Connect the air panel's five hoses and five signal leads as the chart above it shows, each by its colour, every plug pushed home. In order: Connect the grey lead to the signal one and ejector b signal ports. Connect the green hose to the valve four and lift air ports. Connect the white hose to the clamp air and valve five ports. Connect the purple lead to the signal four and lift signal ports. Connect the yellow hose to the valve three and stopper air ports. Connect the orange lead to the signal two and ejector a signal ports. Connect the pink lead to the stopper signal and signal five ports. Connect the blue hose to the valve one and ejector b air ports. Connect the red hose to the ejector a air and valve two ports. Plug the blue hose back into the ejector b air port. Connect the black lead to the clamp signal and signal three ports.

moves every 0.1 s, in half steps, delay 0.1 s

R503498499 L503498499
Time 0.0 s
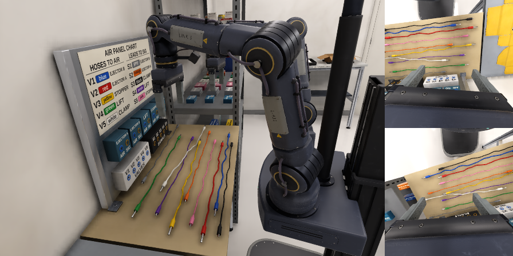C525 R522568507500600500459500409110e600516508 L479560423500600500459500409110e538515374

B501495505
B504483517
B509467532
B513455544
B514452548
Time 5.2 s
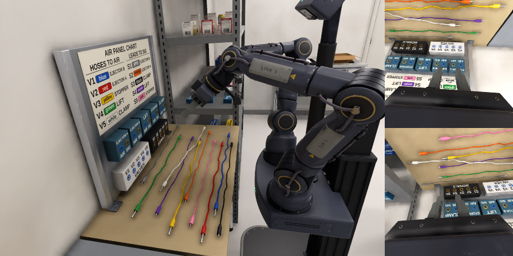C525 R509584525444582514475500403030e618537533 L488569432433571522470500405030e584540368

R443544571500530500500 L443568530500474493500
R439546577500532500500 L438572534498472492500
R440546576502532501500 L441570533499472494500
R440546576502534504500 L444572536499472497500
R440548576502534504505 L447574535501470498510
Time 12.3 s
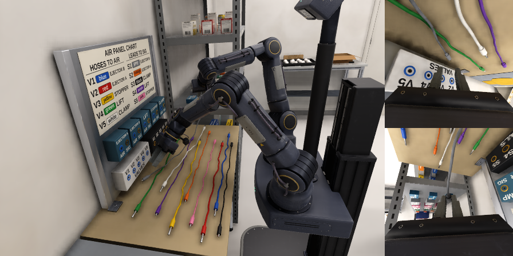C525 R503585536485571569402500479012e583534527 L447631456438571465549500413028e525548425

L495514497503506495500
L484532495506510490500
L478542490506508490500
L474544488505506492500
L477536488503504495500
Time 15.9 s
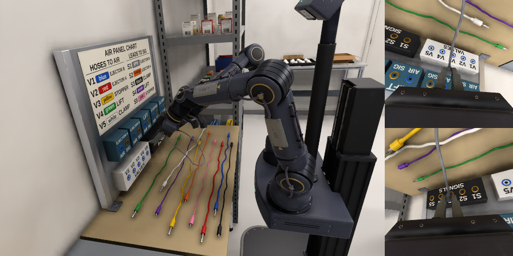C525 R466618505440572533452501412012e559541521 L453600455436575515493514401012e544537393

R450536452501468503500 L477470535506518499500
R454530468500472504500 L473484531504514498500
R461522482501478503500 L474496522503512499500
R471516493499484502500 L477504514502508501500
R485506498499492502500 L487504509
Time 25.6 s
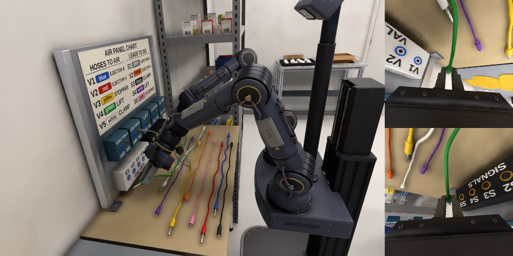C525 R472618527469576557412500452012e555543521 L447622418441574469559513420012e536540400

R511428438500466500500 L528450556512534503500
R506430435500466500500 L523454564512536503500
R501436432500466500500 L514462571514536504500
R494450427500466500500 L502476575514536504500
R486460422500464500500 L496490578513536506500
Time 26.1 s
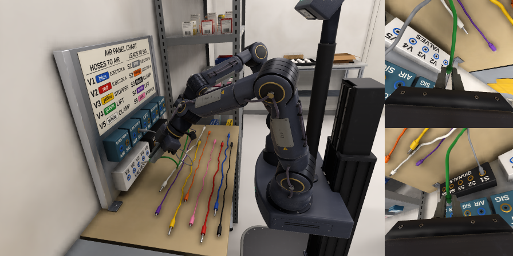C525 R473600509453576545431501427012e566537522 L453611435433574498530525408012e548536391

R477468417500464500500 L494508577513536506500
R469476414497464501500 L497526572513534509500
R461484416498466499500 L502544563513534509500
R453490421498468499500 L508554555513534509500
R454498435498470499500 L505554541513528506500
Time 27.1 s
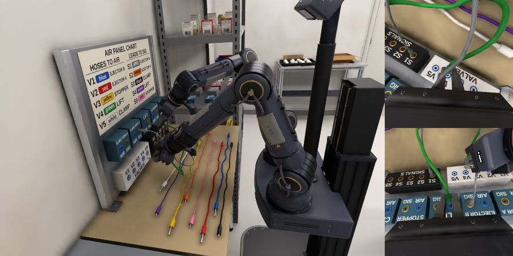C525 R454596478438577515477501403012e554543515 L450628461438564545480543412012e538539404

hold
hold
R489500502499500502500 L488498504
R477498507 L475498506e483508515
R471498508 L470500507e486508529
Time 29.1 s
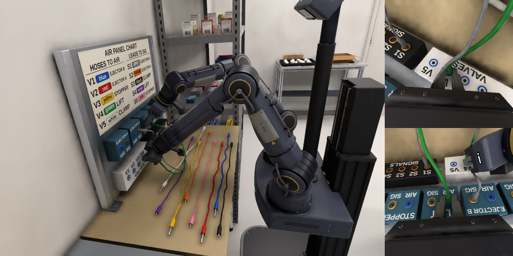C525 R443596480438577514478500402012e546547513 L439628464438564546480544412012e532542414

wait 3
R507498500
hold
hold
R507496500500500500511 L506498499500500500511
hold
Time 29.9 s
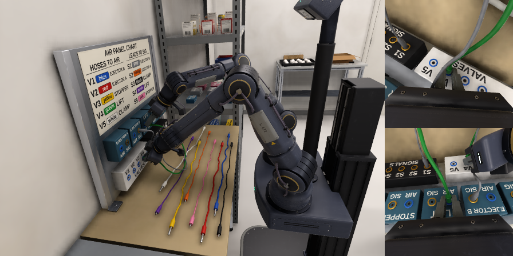C525 R443596480437576514478500402012e547547514 L439628464438563546480544412012e532542414

hold
hold
hold
hold
hold
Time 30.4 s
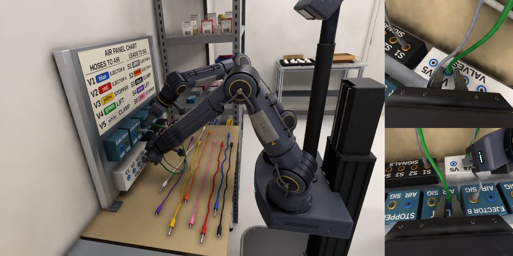C525 R443596480437576514478500402012e547547514 L439628464438564546480544412023e532541414

R506498499
hold
hold
hold
hold
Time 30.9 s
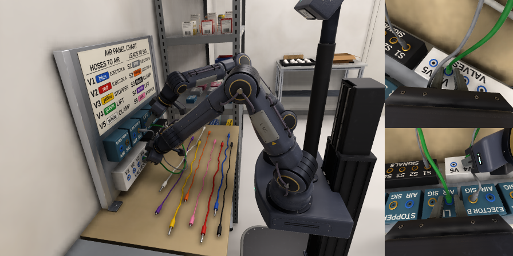C525 R444596480437576514478500402023e547547514 L439628464438564546480544412023e532542414

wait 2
R500498500
hold
R500498500
R502498501
hold
R504496500 L504496498
R518480497500504500500 L515484491
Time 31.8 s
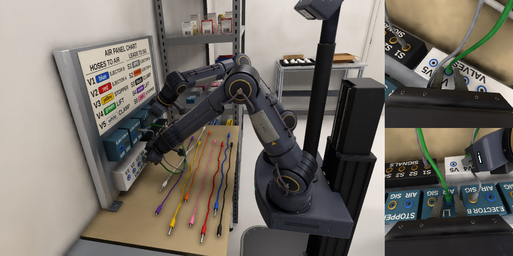C525 R443596480437576514478500402023e547547514 L439628464438564546480544412023e532542414

R534464498500508500500 L529470481499498502500
R549458512500520500500e525482502 L529462476498490503500
R554466534500532500500 L521464475496484507500
R556482557500538500500 L510468480495482511500
R558496573500538500500 L504468479494480513500
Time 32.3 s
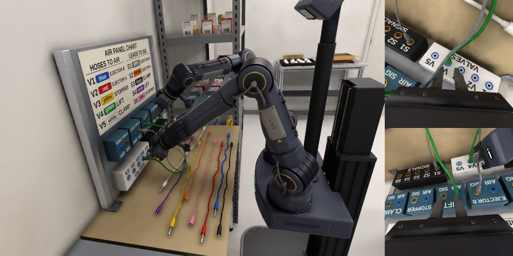C525 R453588485440576524461499408023e553543514 L444621458432562539486541410023e541537412

R555508580501538498500 L505470477494478513500
R556518588501538498500 L507470481492476512500
R556526588500540500500 L508472477491474511500
R554530582500540500500 L513476480488474507512
R554534579500538500500 L515480476488474504500
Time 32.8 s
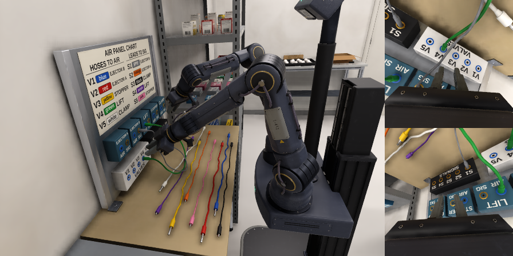C525 R468592506452576544432499427023e563538519 L445613453419556519501534406023e546535407

R554536579501538498500 L518484479489472502500
R553536581500538500500 L520490480488472500500
R553538581500540500500 L522496481487472499500
R553538581500540500500 L523500482486472496500
R552538578501540498500 L522508483488470492500
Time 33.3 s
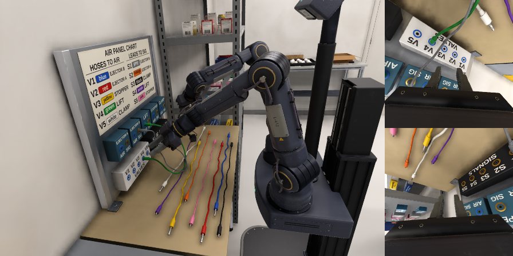C525 R482603528471576558410499456023e568537523 L450611447418556492525523406035e549534410

R551538580500538500500 L523514486490472489500
R551540580498538499500 L526520488491472487500
R549540579498538499500e496508521 L528524489492472486500
R549542579500538500500 L528528489495474482500
R549544576501538498500 L527534491497474482500
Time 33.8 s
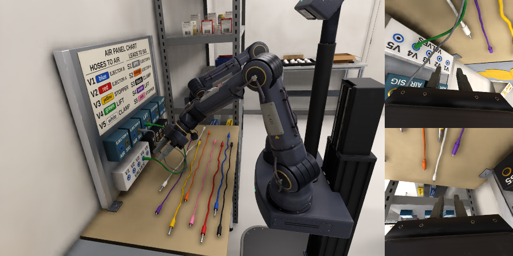C525 R495613549493577563401500490023e570537527 L456616444430563467550511414035e547535419

R544544568500538500500 L526538493498474485500
R535546553500534500500 L519540493497476486500
R524542537500528500500 L512538493498480489500
R515534521500522500500 L507532493498484492500
R508526510500516500500 L503522495499488494500
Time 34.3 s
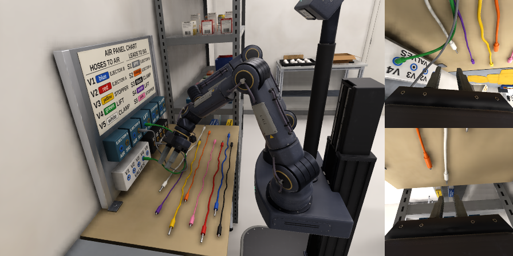C525 R504626564514577562402500522023e564541530 L461626442448570451569501428035e540540428

R505514503 L502512497
R503504499
L502500497
hold
hold
hold
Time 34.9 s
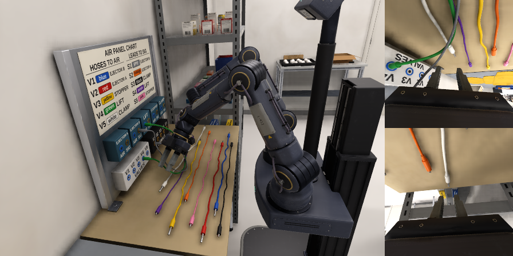C525 R505629565516577562403500525023e562542531 L461628441450571450571500430035e539541430

L501498498
R501498498 L499498497
hold
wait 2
R503516502 L499516494500504500500
R506534506 L494534491500510500500
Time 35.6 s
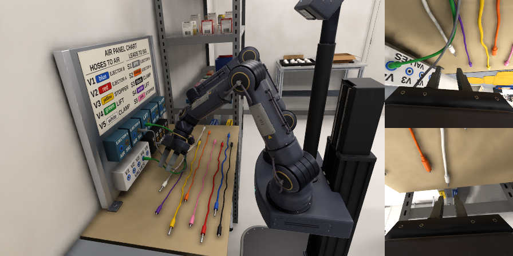C525 R505629565516577562403500525023e562542530 L461629441450571450571500429035e539541430

R505544508 L492546490500510500500
R506548506502500501500 L495548492500508500500
R505546503 L499544494
R502540501 L500540496500502500500
R501532498 L501532498
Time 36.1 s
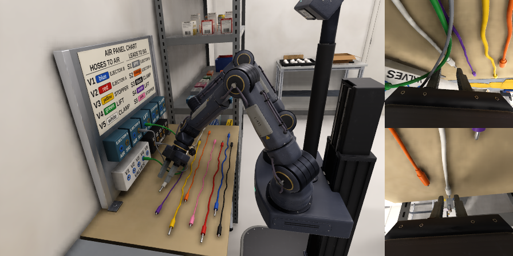C525 R505641567516576562403500525023e556545531 L459641439447571453566500425035e535544433

R503524499 L503524499
R503512499 L503512499
L501504498
R501498498
hold
R501498498500500500477 L503498499500500500465
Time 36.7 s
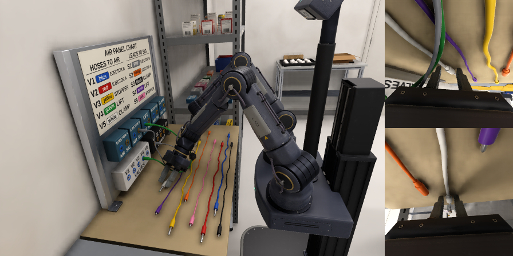C525 R505646567516577562403500525023e553547531 L459645439447571453566500425035e533546436

hold
hold
hold
hold
hold
hold
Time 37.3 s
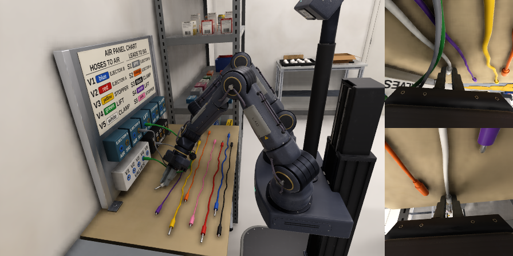C525 R505646567516577562403500525013e553547531 L459645439447571453566500425013e534546436

hold
R501474498500496500500 L501474498499502502500
R500452496500492500500 L504448498499504502500
R498442485500480500500 L520428491499510502500
R493448470500470500500 L537426486498516503500
R489448455500464500500 L556422483496520507500
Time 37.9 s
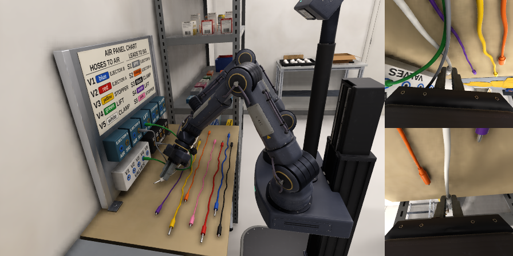C525 R505638566511577563402500518013e559543531 L461636439445570455563500422013e538541430

R484448447500462500500 L569424485493524507500
R482452446500462500500 L571430493495524508500
R481452448500462500500 L572430503495524508500
R481450455500462500500 L567432517496524507500
R481448459500462500500 L561434531496526507500
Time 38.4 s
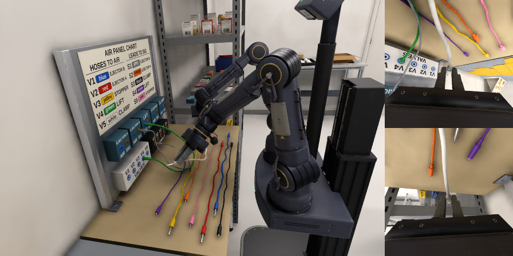C525 R501625553489577563401500483013e571537529 L478617437431564466545500410013e557532408

R479444465500462500500 L553438548497528505500
R476446471500462500500 L540446556498528503500
R471448475500462500500 L522462562499526502500
R469448473500462500500 L507478564500528500500
R466450471499462502500 L491498563501528498500
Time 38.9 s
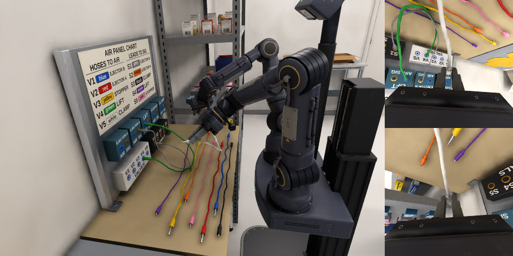C525 R494611544468577556413501450013e582535530 L489602449422560483521499402013e564531396

R463452469499462502500 L475514558502528497500
R459458467500462500500 L458530551500528496500
R456462465500460500500 L444542543502526494500
R452468467502462501500 L435554535501524491500
R451472469502462501500 L427560529499522490500
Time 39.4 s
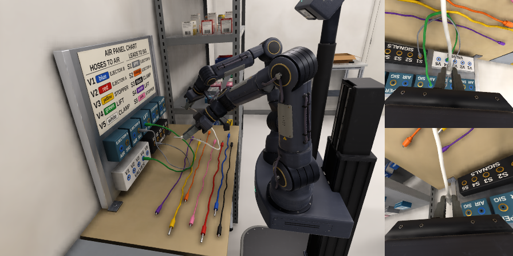C525 R483599535451577541436500423013e585535532 L481607464423563502496499400013e560531403

R451480469499462502500 L421562523499518490500
R452486474499462502500 L422560519501516491500
R457494482500466500500 L427554515500512493500
R464500489500472500500 L434544510500508496500
R473504494499478502500 L447532509501504498500
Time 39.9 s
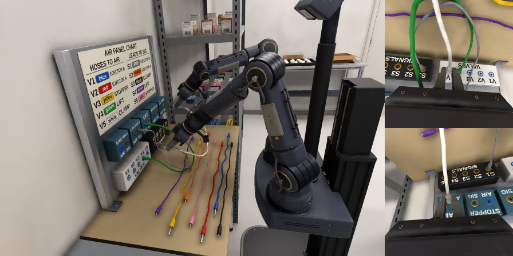C525 R470595529440577522466500406013e581536533 L461623471430570513480499402013e546535417

R479506499501484503500 L463522505500502500500
L482510503500502500500
R498500499500498500500
hold
hold
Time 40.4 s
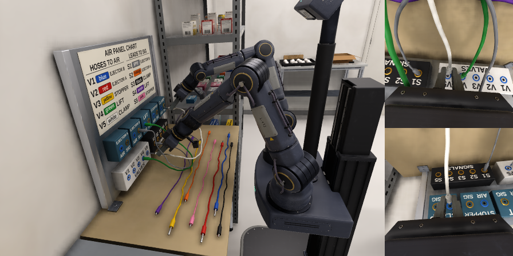C525 R465596528437576515477500403013e578537534 L452628472431571516478500403013e539539421

hold
hold
R490498501500498500500 L490498501
R478498505 L476498504
R472500506 L471500505
R471498505 L471498505
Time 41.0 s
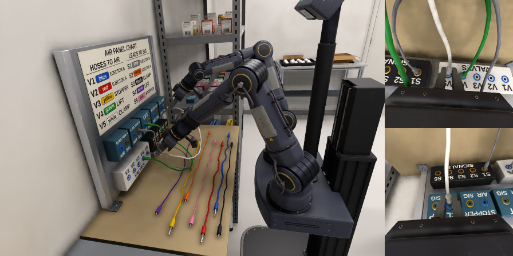C525 R463596529437576514478500402013e576538534 L450628473431571515478500402013e537540422

R471496505 L472496503
R471496505 L469496504
R468496506 L465496506
R465496506 L462496507
R467498507
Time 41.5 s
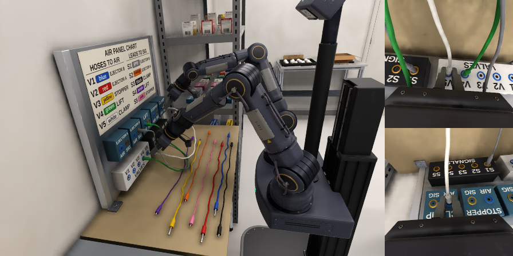C525 R456596531439578514478500402013e567541534 L443628474432572515478499402013e531544423

hold
L485496502
hold
hold
R492498502 L490498501
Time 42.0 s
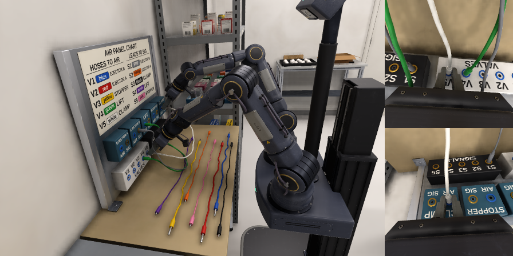C525 R455596531439578514478500402013e567541534 L442628475432572515478499402013e530544423

R501498498 L501498498
R504500498 L504500498
hold
R504498498
hold
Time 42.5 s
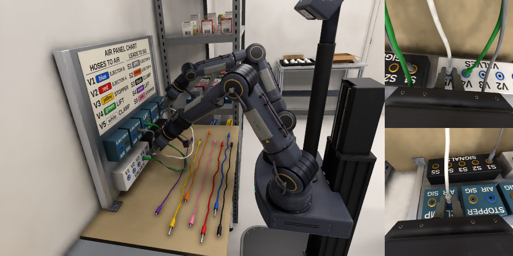C525 R455596531437577514478500402013e568540534 L442628475431571515478500402013e532543423

R504498498500500500510 L504498498501500498510
hold
hold
hold
hold
hold
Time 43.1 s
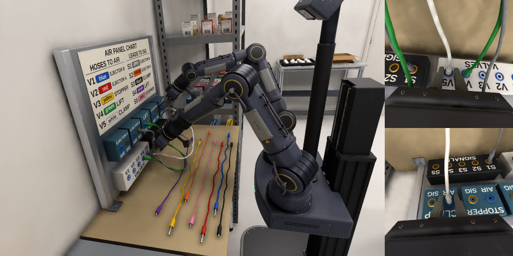C525 R455596531437577514478500402023e569540534 L443628475431571516478500403023e532543423

hold
hold
R517480496500502500500 L519480496500498500500
R530464493500506500500 L541458491500494500500
R542456494502518501500 L564438486500486500500
R546464498502528501500 L576428482499478497500
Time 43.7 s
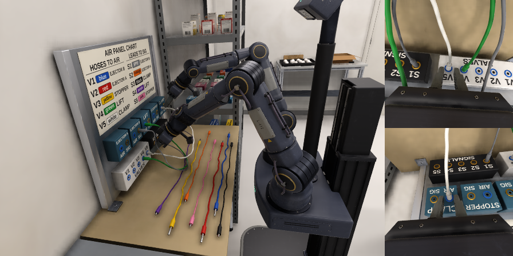C525 R459591530438577516475500403023e572539533 L448623473431571514481500402023e536540420

R546472506502534501500 L582426479500472496500
R548480510500536500500 L584428476499468494500
R555488511500536500500 L585430467499466494500
R560498514500538500500 L582434457499464494500
R561510515502538501500 L570446443500462496500
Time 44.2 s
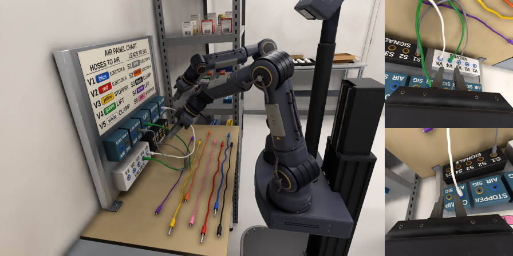C525 R474586533447576537443500418023e581535530 L471602465433574493511500401023e554533409

R562518514502538501503 L555462428500462496503
R559530512500538500500 L536482414502462494500
R557540510502540501500 L519496403502460494500
R551550509502540501500 L500514403500460496500
R546556506502540501500e479502496 L486528403500460496500
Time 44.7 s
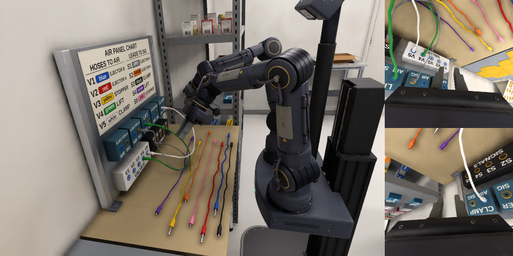C525 R489595536462575554418500443026e583534528 L479598443442577472544500410026e559532400

R537560502503540499500 L475540406500460496500
R524562499503538499500 L466546412502462497500
R509560494503538502500 L458550417502462497500
R496562491503540502500 L453554418505460496500
R480562490504538500500 L450558426504462498500
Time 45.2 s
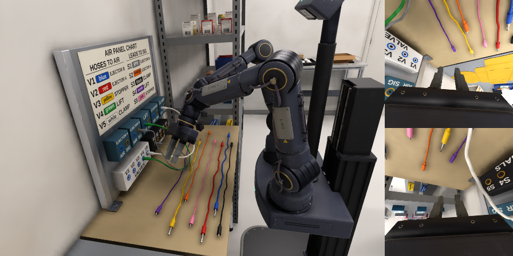C525 R494610536481573566404500473026e573536525 L470610422457579457571500429026e554533402

R473560490504536500500 L454558435504464498500
R477556492504532500500 L464556449504468498500
R483548496502528501500 L476550463503474499500
R490538501502522501500 L486540477502478501500
R496528502502516501500 L494530487502484501500
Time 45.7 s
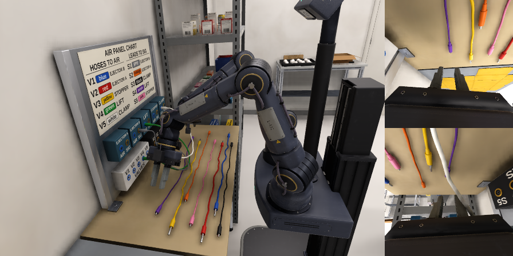C525 R487625534502571570400500503026e552544516 L460625407473582449588500453026e539537411

R501516503 L500516496
R502504501500502500500 L503506499500498500500
hold
hold
hold
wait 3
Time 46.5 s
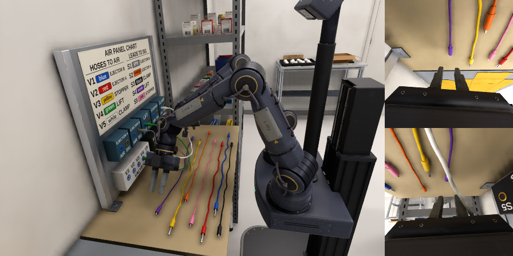C525 R487628534506570571400500508026e547547514 L459628406476582448591500458026e536539414

R503498502
hold
hold
hold
R503516507500496500500 L501514498500504500500
R504534512499492502500 L500534496500508500500
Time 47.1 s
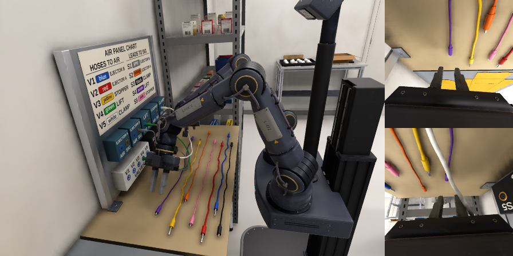C525 R487629535505570571400500507026e547547515 L459629406475582448590500457026e536539414

R505546515500492500500 L500546496500508500500
R504548509500494500500 L500548496500506500500
R504546505 L501546498
R503540502 L503542499500502500500
R502532501 L502534501
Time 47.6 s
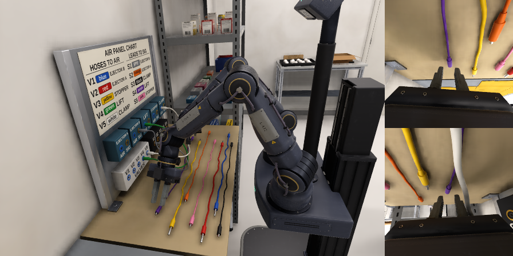C525 R488642537502570571400500503026e544550515 L459642406473582449588500453026e531543417

R502524501 L501524498
R503514499 L503512499
hold
hold
R502498501498498499474 L503498499500500500474
hold
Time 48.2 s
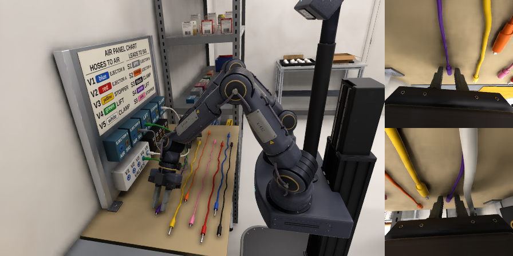C525 R488645537502571571400500503026e542551514 L459645406473582449588500453026e529544418

R502498501500500500500
hold
hold
hold
hold
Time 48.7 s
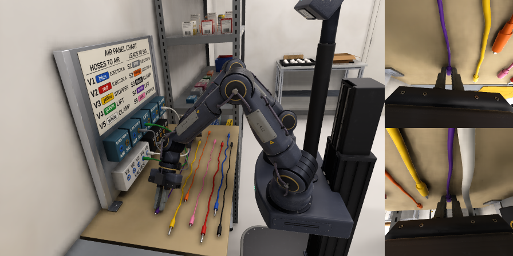C525 R488645537502571571400500502012e542551514 L459645405473582449588500453012e529544418

hold
R503476499499498502500 L500472500500502500500
R506452499499494502500e528480516 L502444504500506500500
R519444496500482500500 L511420519502518501500
R534450495500470500500 L519408538500528500500
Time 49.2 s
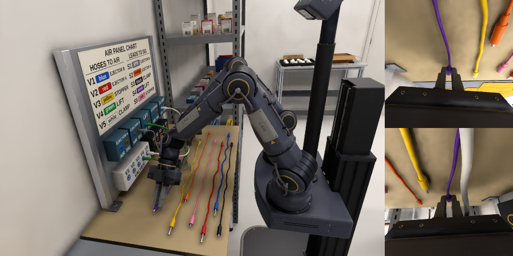C525 R488641537500571570400500500012e545549516 L459640406472582450587500451012e532542416

R547458490500466500500 L526406552497532501500
R552464488498466499500 L530410562499534502500
R551472483498466499500 L532414565500534500500
R544476479498466499500 L533416564500532500500
R529482476498466499500 L530414564500532500500
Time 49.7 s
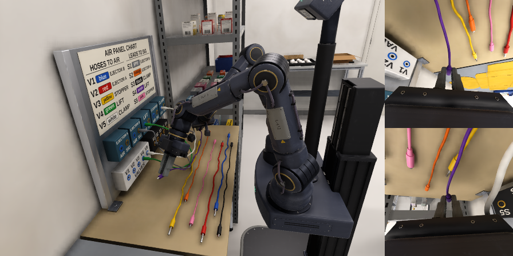C525 R499630534479572567405500470012e566538522 L465616419458582460569500428012e549534405

R517486473498464499500 L527412565500534500500
R502490475498464499500 L523416569500536500500
R485492479498462499500 L520422577500536500500
R468496487500462500500 L511434587500534500500
R455500493499464502500 L501448598500534500500
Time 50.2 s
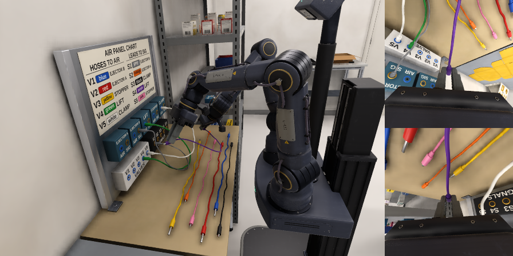C525 R501627527457573554422500437012e579535527 L472592440447581477540500408012e557532399

R443502500499464502500 L490464605500534500500
R431500504501462503500 L484476611500536500500
R423498505501462503500 L477492611500534500500
R415496503502462501500 L469504608502534501500
R412496501501464503500 L458518599502534501500
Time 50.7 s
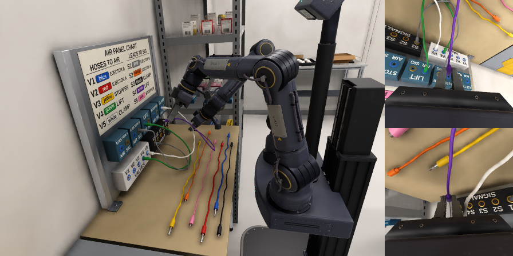C525 R483627528441572536448500415012e574537529 L468585469443582494510499400012e549534413

R414496497501464503500 L451526588503534499500
R423498498501468503500 L448532571501532498500
R436502500501474503500 L447534549502526501500
R455504500499480502500 L454530528502518501500
R471504501499486502500 L467522515502512501500
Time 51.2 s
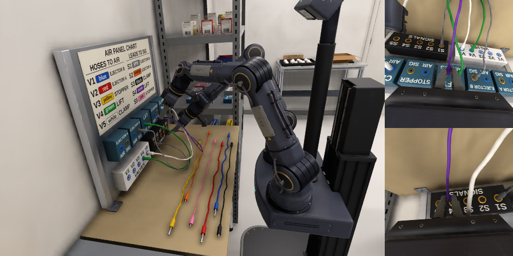C525 R464627528432571520472500404012e566540531 L456592488444582509484500401012e539539423

R487502501 L482512505502508501500
hold
L502498497500500500500
hold
hold
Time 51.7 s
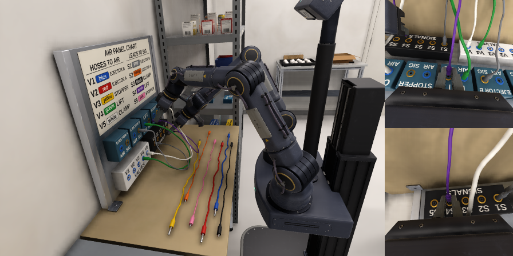C525 R460628528431570515478499402012e564542533 L451596490444582513478500402012e536541424

L501498498
hold
R502500497
L502498497
hold
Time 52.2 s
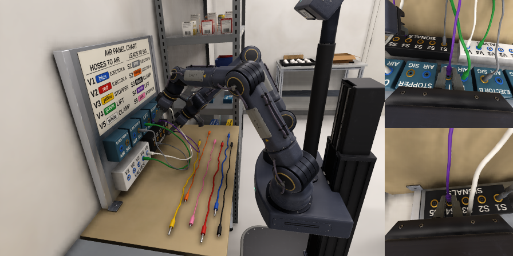C525 R460628528431571515478499403012e564542533 L451596490444582512478500402012e536541424

hold
hold
hold
R490498501501500498500 L491498499
R482496503 L483498501
R476496504 L477498502
